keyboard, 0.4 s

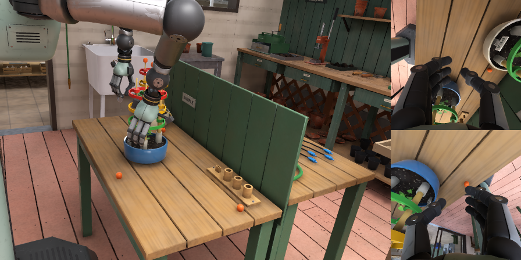R -154 477 1063, -24 96 12, -24 6 -97, 38, tips 0 -29 145, 23 27 146, 0 27 147, -23 27 146. L -297 440 1461, -3 100 -1, 73 3 68, 17, tips 0 18 145, 23 -17 146, 0 -17 147, -23 -17 146. Base. Camera 1363, 4 38 93, 100 -10 0

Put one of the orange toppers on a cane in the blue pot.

R> a49 f78 s14 k10 e31 l3
